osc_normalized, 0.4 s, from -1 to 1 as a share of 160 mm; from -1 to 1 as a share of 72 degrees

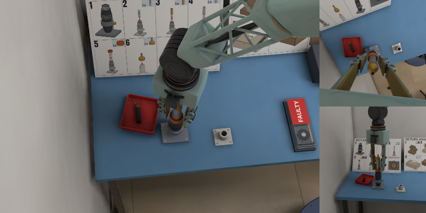R 682 -378 150, 0 0 -100, -88 47 0, 50. Camera 792 142 1362, -5 -41 -91, -99 10 1

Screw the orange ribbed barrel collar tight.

[0.000, 0.000, 0.000, 0.000, 0.000, 0.000, 0.89]
